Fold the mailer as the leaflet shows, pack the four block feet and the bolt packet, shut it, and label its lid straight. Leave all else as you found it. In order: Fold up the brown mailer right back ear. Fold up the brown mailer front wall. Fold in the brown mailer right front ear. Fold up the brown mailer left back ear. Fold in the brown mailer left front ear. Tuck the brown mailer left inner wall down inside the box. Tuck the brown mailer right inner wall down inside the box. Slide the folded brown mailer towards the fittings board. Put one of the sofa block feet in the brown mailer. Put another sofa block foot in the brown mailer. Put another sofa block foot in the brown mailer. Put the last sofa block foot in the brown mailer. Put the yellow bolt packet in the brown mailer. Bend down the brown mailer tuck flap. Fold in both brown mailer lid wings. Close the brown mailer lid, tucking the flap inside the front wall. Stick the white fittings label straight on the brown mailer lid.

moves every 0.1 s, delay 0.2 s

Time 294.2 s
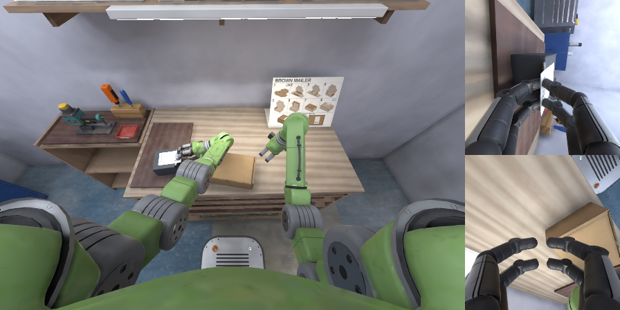C557 R544656352483597517430500429012t519486630i518514631m482514631r482486630e552624270 L431670357406531485469405495000t519506647i518494646m482494646r482506646e470616302 E500557

Lt500483491r500480489
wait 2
L501497502
L502490502
L507483503
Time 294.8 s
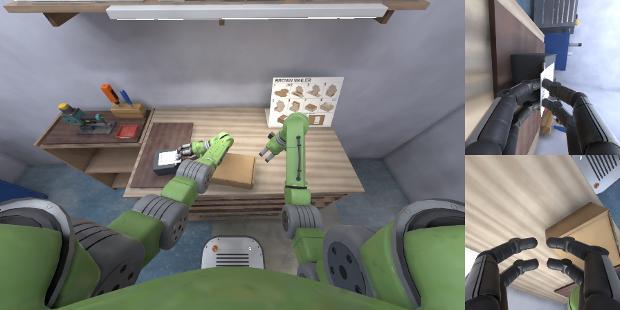C557 R544656353483597517430500429012t519486630i518514631m482514631r482486630e552624270 L431670357406531484469405495000t519505646i518494646m482495646r482506645e470615303 E500557

L513478504
L515478504
L514480504
L509474503500500499500
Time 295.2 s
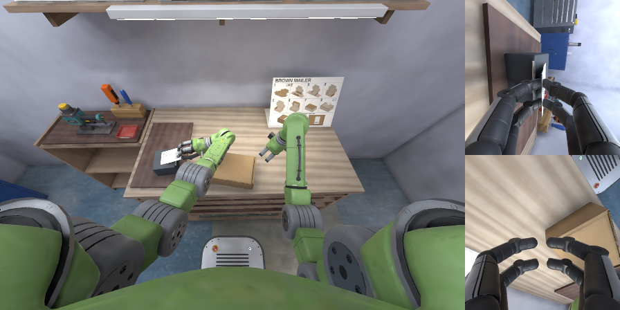C557 R544656352483597517430500429012t519486630i518514631m482514631r482486630e552624270 L434662358406532485469405495000t519505646i518494646m482495646r482506645e471615300 E500557

L504470502500500497500
L501481501
hold
L500501502
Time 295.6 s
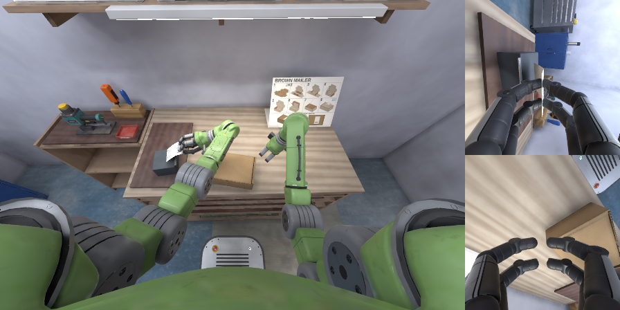C557 R544656352482597517430500429012t519486630i518514631m482514631r482486630e552624270 L438651358407534486467406495000t519505646i518494646m482495646r482506645e471613297 E500557

hold
L502502501500501500500
L512503495500510500500
L523503488499520500500
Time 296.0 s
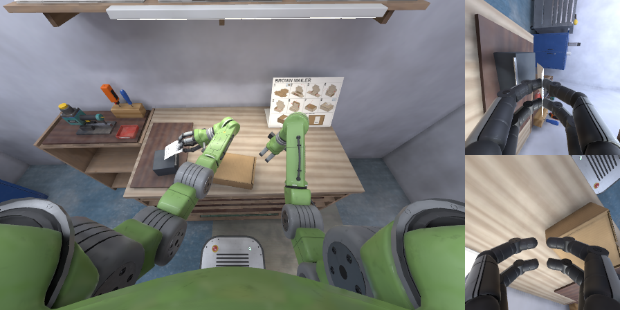C557 R544656353483597517430500429012t519486630i518514631m482514631r482486630e552624270 L439649359407534485466406495000t519505646i518494646m482495646r482506645e472612298 E500557

L527503484499524500500
L527502484500524500500
L527502486500524500500
L527503487499525500500
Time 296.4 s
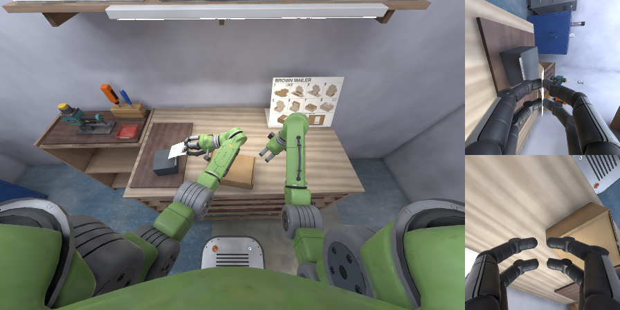C557 R544656352482597517430500429012t519486630i518514631m482514631r482486630e552624270 L447649355407535508465406504000t519505646i518494646m482495646r482506645e471620282 E500557

L527504487499525500500
L526503487500524500500
L526503487500524500500
L526503487499524500500
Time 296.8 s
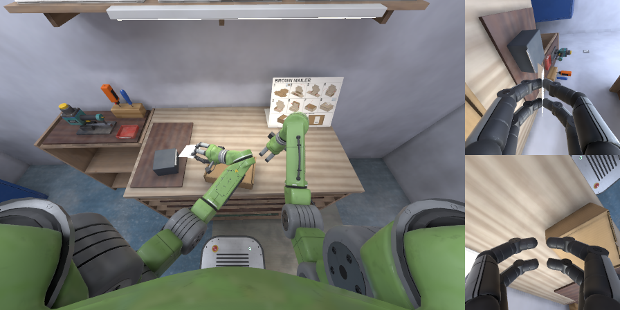C557 R544656353482597517430500429012t519486630i518514631m482514631r482486630e552624271 L460650350417536542469407517000t519505646i518494646m482495646r482506645e466626262 E500557

L526503487500525500500
L525503487500525500500
L525503487500524500500
R498503502 L525503487500524500500
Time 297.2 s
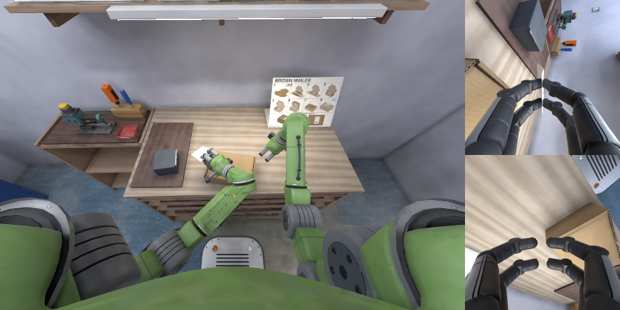C557 R544656353482597517430500429012t519486630i518514631m482514631r482486630e552624271 L472650344438536570477407528000t519505646i518494646m482495646r482506645e456628247 E500557

R485507505 L526503488499525499500
R472511509 L525504489499525499500e472497480
R466513511e495502504 L525504489500525499500e473502482
R466513511 L525504488500524499500
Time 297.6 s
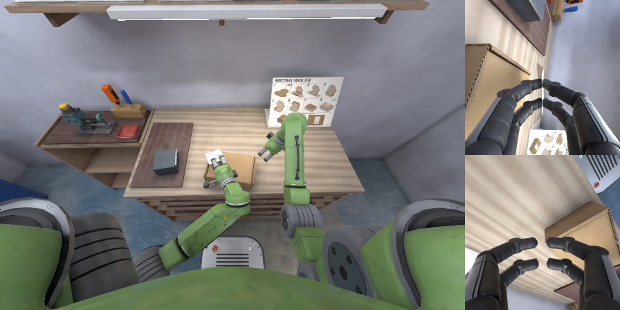C557 R541657354482597517430500429012t519486630i518514631m482514631r482486630e551624272 L484650339468537587489407535000t519505646i518494646m482495646r482506645e444626237 E500557

R468511510500499499500 L524503489500523499500
R472510509 L521503491499521500500
R482508507 L514503495499514500500
R491505504 L508503498500507499500
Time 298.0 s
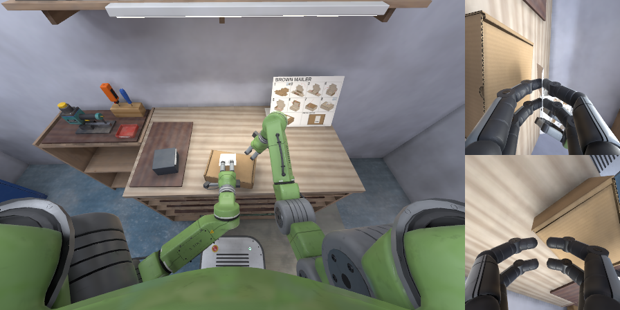C557 R526660358483597517430500429012t519486630i518514631m482514631r482486630e547623275 L497649333502537593501407537000t519505646i518494646m482495646r482506645e434624230 E500557

R498503502 L503503500500503499500
L501502501500501500500
hold
hold
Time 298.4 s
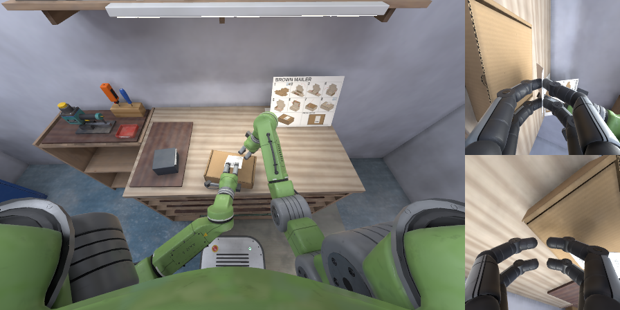C557 R521662359484597517430500428012t519486630i518514631m482514631r482486630e545623277 L501649331515538591506407537000t519505646i518494646m482495646r482506645e431623227 E500557

hold
hold
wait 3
L501507506
Re500498499 L502511510e506510500
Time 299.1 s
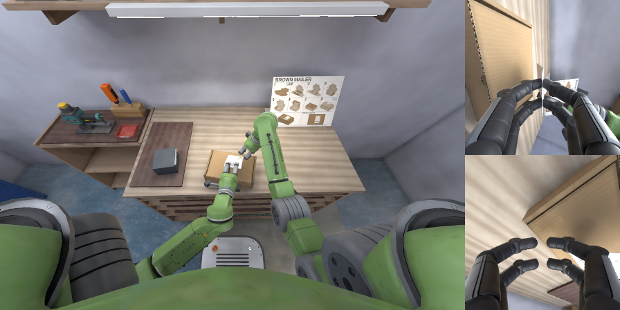C557 R521662359483597517430500428012t519486630i518514631m482514631r482486630e545623277 L501649331515538592506407537000t519505646i518494646m482495646r482506645e431623227 E500557

R501502501 L502512512
L502511512500501500500
L502511508
L501511504
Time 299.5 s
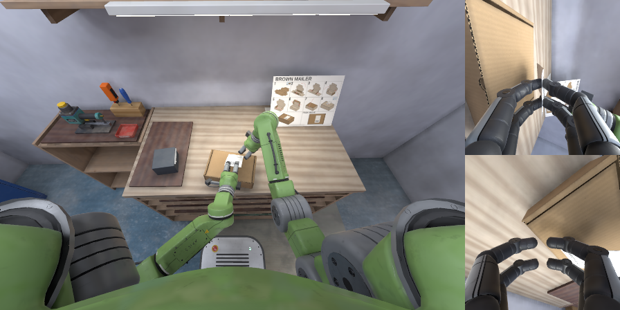C557 R521661359483597517430500428012t519486630i518514631m482514631r482486630e545622277 L501652335515537592506407537000t519505646i518494646m482495646r482506645e434625228 E500557

L501511503
L501510503
L501510501
L500511499
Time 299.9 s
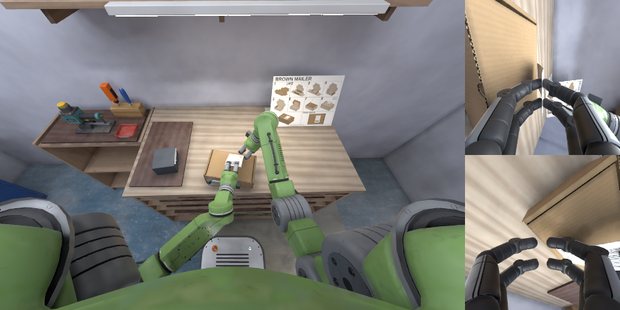C557 R521661359483597517430500428012t519486630i518514631m482514631r482486630e545622277 L502656337516537591506407537000t519505646i518494646m482495646r482506645e435627228 E500557

L500511498
L500511498
L500509499
L500508500
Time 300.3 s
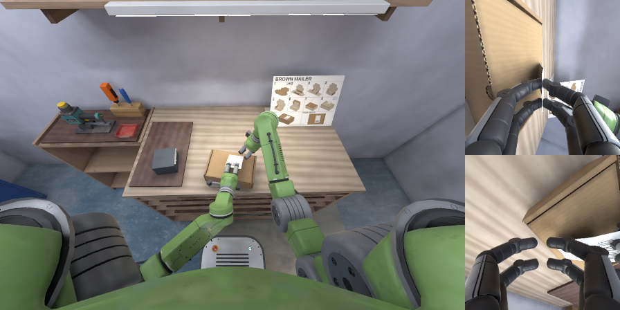C557 R521661359483597517430500428012t519486630i518514631m482514631r482486630e545622277 L501660336516537591506407537000t519505646i518494646m482495646r482506645e435628228 E500557

L501508500
L501507500
L500505500
hold
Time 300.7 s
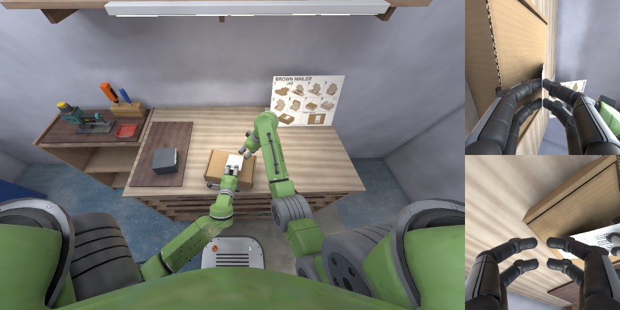C557 R521661359483597517430500428012t519486630i518514631m482514631r482486630e545622277 L501663336516537591506407537000t519505646i518494646m482495646r482506645e435628229 E500557

hold
hold
Li500522488m500522488
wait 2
L501501500
hold
L501502501
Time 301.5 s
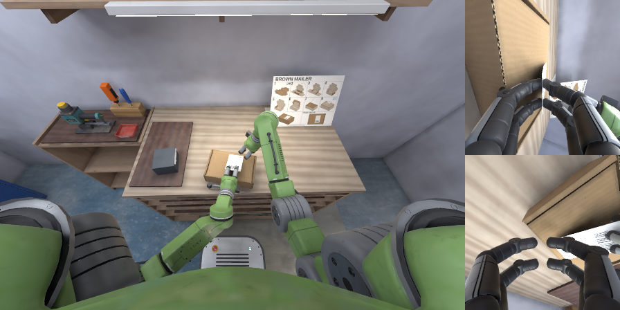C557 R521661359483597517430500428012t519486630i518514631m482514631r482486630e545622277 L501664335516537591506407537000t519505646i518494646m482495646r482506645e435628228 E500557

hold
R500502501 Lt500487493i500517491m500517491r500484492
R494504501 L500501502t500495498i500506498m500506498r500494498
R488507501 L500501503t500501500i500499500m500499500r500501500
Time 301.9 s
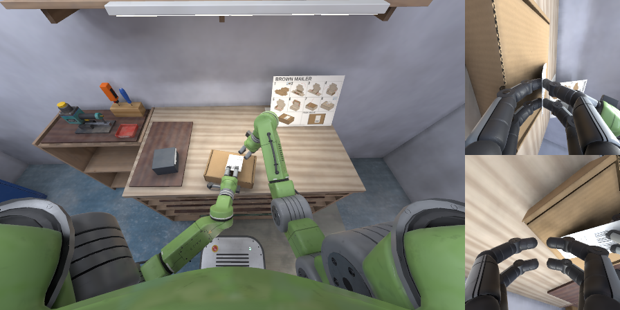C557 R521661359483597517430500428012t519486630i518514631m482514631r482486630e545622277 L501664335516537591506407537000t519505646i518494646m482495646r482506645e435628229 E500557

R486508502500500501500 Lt500501500i500499500m500499500r500501500
R486509502500501501500 L501500502t500502500i500499500m500498500r500502500
R486509502 L501499502t500502500i500498500m500498500r500502500
R486508502 L501498502t500506500i500494500m500494500r500506500
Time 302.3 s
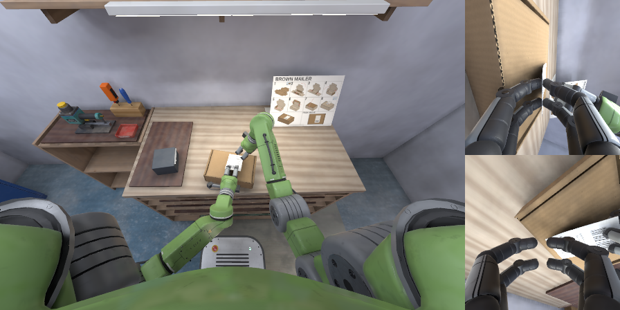C557 R516663359483597517430500428012t519486630i518514631m482514631r482486630e544623277 L501664336515537591506407537000t519507647i518492647m482494646r482508646e435628229 E500557

R485508501 L501498502t500511500i500489500m500486500r500511501
R483509501 L501499501i500491500m500485500
R483509501 L501500501m500487500r500506500
R484509501 L501500501m500492500r500502500
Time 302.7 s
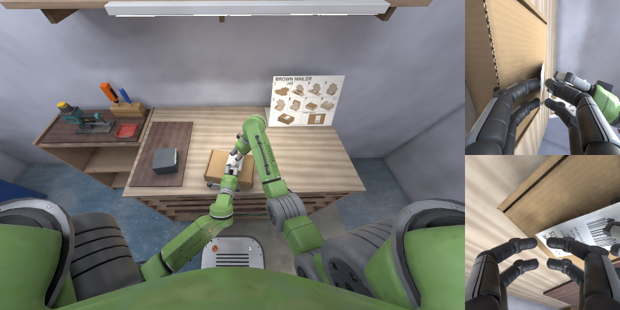C557 R509666360483597517430500429012t519486630i518514631m482514631r482486630e541623278 L501662336516537591506407537010t519513647i518487646m482488646r482513646e435628229 E500557

R488510501
R493510501 Lm500499500
R497508501 Lm500501500
R500506501 Lm500502500
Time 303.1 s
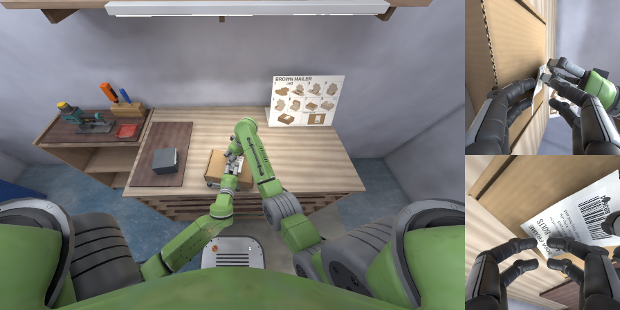C557 R503669360483597517430500429012t519486630i518514631m482514631r482486630e539624278 L501662336516537591506407537021t519519647i518481647m482475646r482519647e435628229 E500557

R501506501 Lm500503500
R501507501 Lm500503501
Lm500504500
Rt500500502
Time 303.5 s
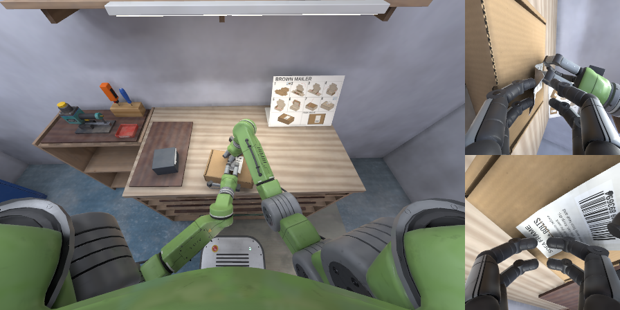C557 R502671360483597517430500429011t519486630i518514630m482514631r482486630e539624278 L501662336516537591506407537022t519519647i518481647m482477646r482519647e435628229 E500557

Ri500501501 Lm500503500
hold
hold
Rt499498502 L500502498m500501500
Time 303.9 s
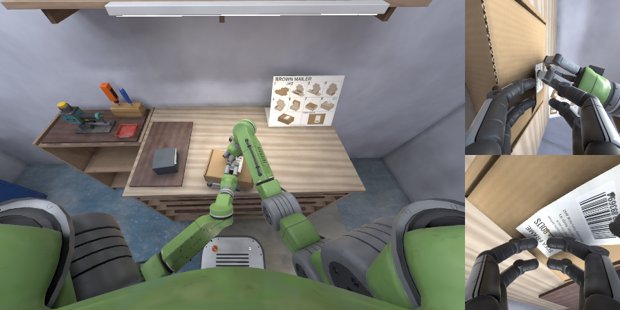C557 R502671360483597517430500429011t519487630i518514630m482514631r482486630e538624279 L501662336516537591506407537022t519519647i518481647m482480647r482519647e435628229 E500557

L499501495
Rt500498503i500501502 L499501494
L500501493
Rt500497503 L500501491
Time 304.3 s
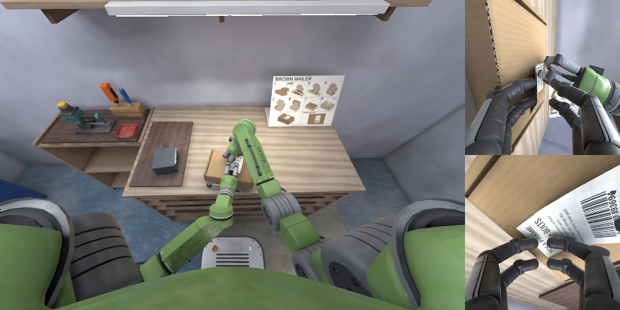C557 R502671360483597517430500429011t518487629i518514630m482514631r482486630e538624279 L501662335515537591507407537022t519519647i518481647m482479648r482519647e434628228 E500557

Rt500496503 L500501490m500504498
L499501489
Ri500501502 L499501486499500499500m500504497
Rt500496503 L498501482m500503498
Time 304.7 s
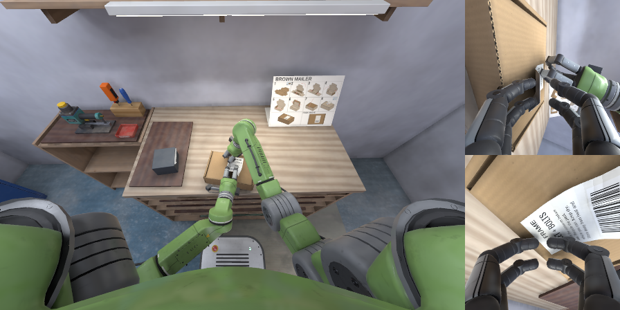C557 R502671360483597517430500429010t518488630i518514630m482514631r482486630e539624279 L500662332515537592507407537022t519519647i518481647m482480648r482519647e432627228 E500557

L494501482m500499500
Ri500502503 L479497492497497501500
R501506500t500496504 L465492504495494501500m500498501
R500502497 L459489509494492500500
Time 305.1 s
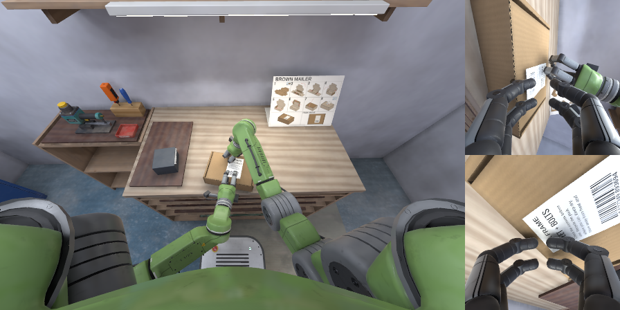C557 R501671360483597517430500429010t518487630i518513630m482514631r482486630e539624279 L499661324515538591506407537022t519519647i518481647m482483646r482519647e425625227 E500557

R498498491t500496503 L458489509494492500500
R497499481i500502501 L457489509494492501500
R496501475i500500499 L460489508495493501500
R498504481t500502498i500499498 L476493504497495501500
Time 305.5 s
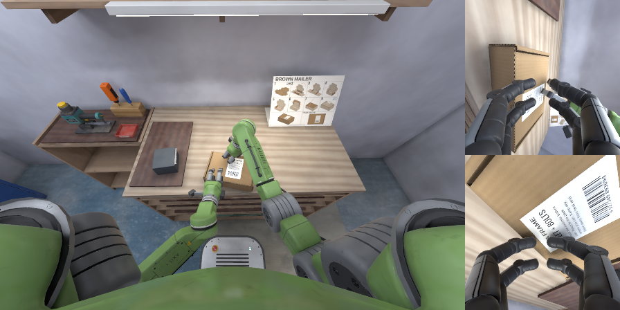C557 R501670358483597517430500429015t518483633i518515633m482514631r482486630e539624277 L481657325506546589502411546022t519519647i518481647m482482646r482519647e425621215 E500557

R500508492t500503497
R500509499
R500508501t500502499
R500508502 L500502503
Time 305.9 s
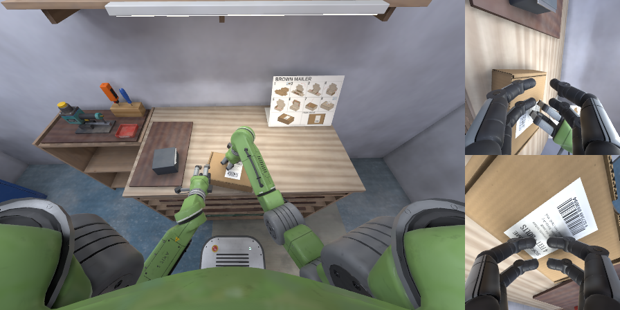C557 R500671350483597518430500429014t518484631i518514631m482514631r482486630e540626271 L470653327500550587499413550022t519519647i518481647m482482646r482519647e430621208 E500557

R500507501
R500502498t500500502
R500497494
R498496484t500499502i500501501
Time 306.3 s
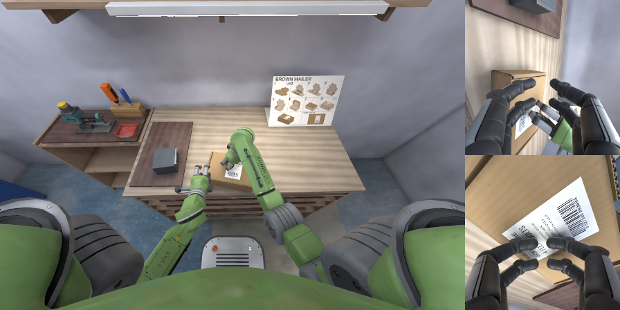C557 R499672350483597517430500429010t518487629i518513629m482514631r482486630e540626271 L469654327499550587499413550022t519519647i518481647m482482646r482519647e431621208 E500557

R496500476t500499500
R497505481
R499508492
R500507499
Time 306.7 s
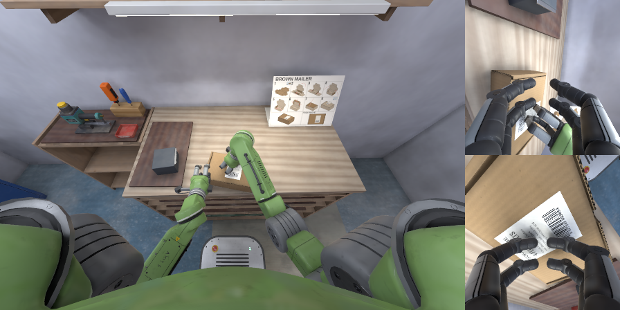C557 R498670342483597517430500429012t518486631i518514631m482514631r482486630e542627264 L470654327499550587499413550022t519519647i518481647m482482646r482519647e431621208 E500557

R501506501
R501507501
R501508501t500500501
hold
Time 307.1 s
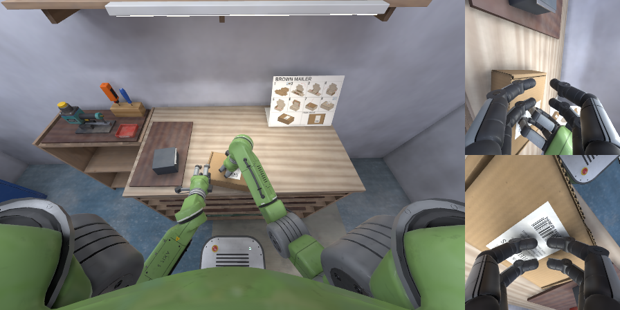C557 R498672341483597517430500429012t518486630i518514630m482514631r482486630e542628263 L469654327499550587499413550022t519519647i518481647m482482646r482519647e431621208 E500557

Rt500500502
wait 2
Rt500499503i500500502
R501506501 L503503499e494501499
R501499501 L512512487500502500500
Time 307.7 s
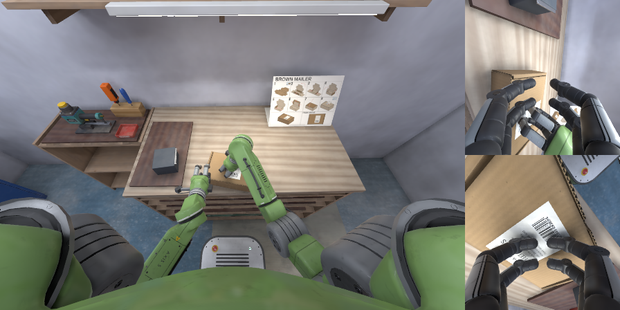C557 R498672341483597517430500429011t518487629i518514630m482514631r482486630e542628264 L469654327499550587499413550022t519519647i518481647m482482646r482519647e431621208 E500557

R500493500 L521521475501503500500
R500492494 L524524470502503500500
R501498488t500500499i500500499 L526524470502504500500
R502507489 L531524477502505500500
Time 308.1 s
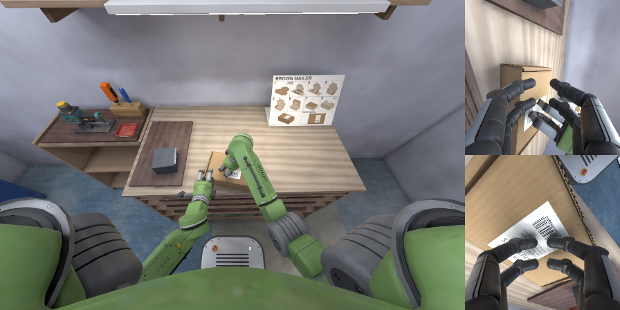C557 R498669340483597517430500429012t518486632i518514632m482514631r482486630e542627263 L474657321501549587500413549022t519519647i518481647m482481646r482519647e422621211 E500557

R502512494 L536524485501506500500
R501511499 L540523491499506500500
R501508501 L540523495499506500500
R501507501 L533520500499506500500
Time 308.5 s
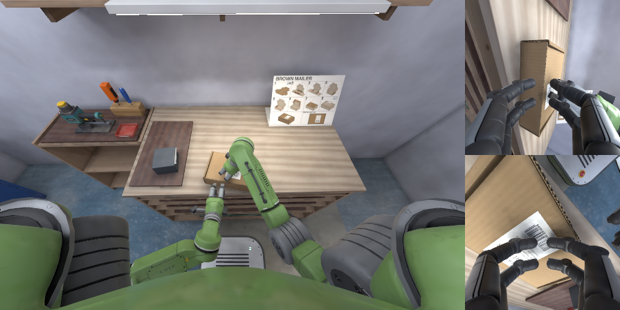C557 R498670336483597517430500429012t518486631i518514631m482514631r482486630e544628259 L488667310508546588504411546022t519519647i518481647m482481646r482519647e413625229 E500557

R501507500 L524515503499505500500
R501507500 L513508503
hold
Rt500499502 L501501502
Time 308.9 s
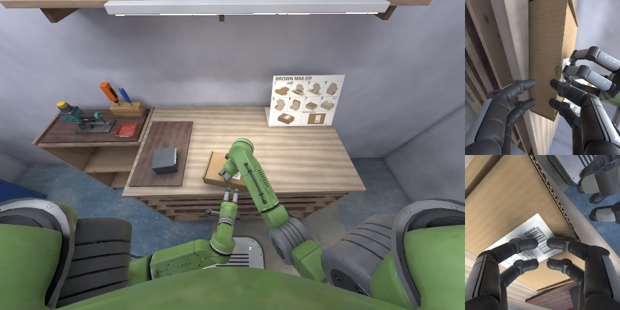C557 R498671336483597517430500429011t518487629i518514630m482514631r482486630e543628259 L502675309515547587507411546022t519519647i518481647m482481646r482519647e421631235 E500557

hold
Rt500499503i500501502
hold
R501501500t500498503 L504504504
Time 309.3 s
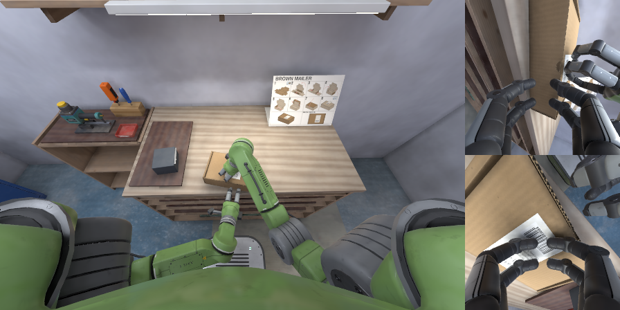C557 R498671336483597517430500429011t518487629i518514630m482514631r482486630e543628259 L503675310515547587508412546022t519519647i518481647m482481646r482519647e422631235 E500557

R501491500 L510508507500502500500
R510480503 L511508509
R527475508t500500499i500500499 L506504508
R539476510500501501500t500501499 L503502506
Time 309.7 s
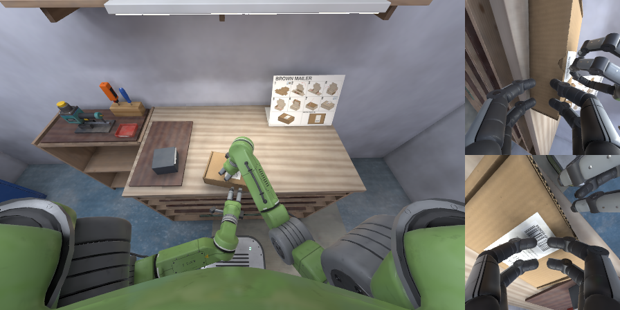C557 R499668335483597517430500429013t518485632i518515632m482514631r482486630e544627259 L506677311517547587508412546022t519519647i518481647m482481646r482519647e423632235 E500557

R542477510t500501499 L502502506
R542477511 L502502510
R542476512499501499500 L502501514500498500500
R542477511 L503501517500496500500
